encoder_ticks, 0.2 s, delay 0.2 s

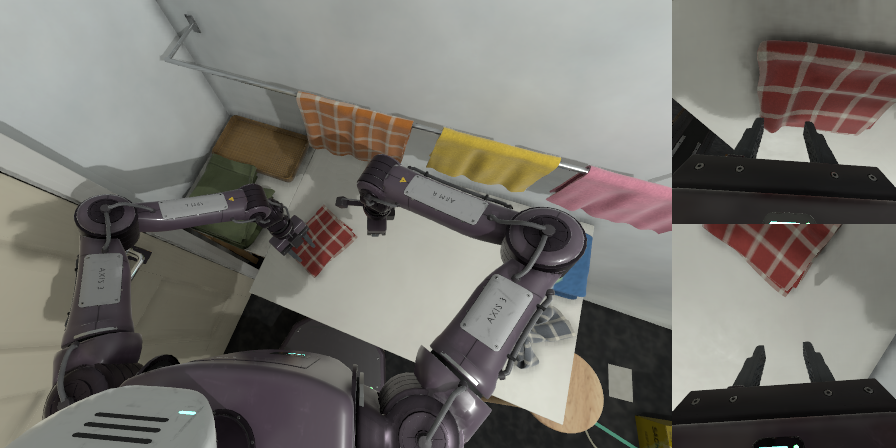R joints 95 41 -110 102 -72 0 60, 469 -185 167, 1 0 -100, 100 0 1, 48. L joints 85 23 -122 88 -45 19 26, 411 35 63, -28 -32 -90, 77 -64 0, 51. Torso joints 821. Base. Camera 192 -157 988, 32 10 -94, 4 -100 -9
3135,2520,791,3209,1224,2049,2729,48,3016,2312,665,3046,1531,2269,2349,51,821,0,0,2048

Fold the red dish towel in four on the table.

3135,2520,792,3209,1224,2049,2729,48,2982,2284,649,2990,1548,2285,2303,51,821,0,0,2048
